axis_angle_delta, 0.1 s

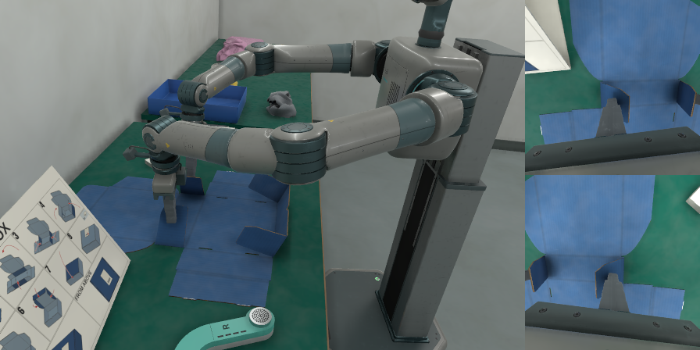R 699 25 78, 1 15 -99, -24 -96 -15, 0. L 721 244 78, -2 -15 -99, 3 -99 15, 0. Base. Camera 549 1133 715, -6 -87 -48, -100 2 8

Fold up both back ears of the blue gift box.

right position: 0.2 2.1 -4.3; rotation: 0.99 -0.13 0.00 3.2; gripper: 0.0
left position: -0.2 -2.1 -4.3; rotation: -0.98 0.17 0.00 2.8
base: 0.0 0.0 0.0
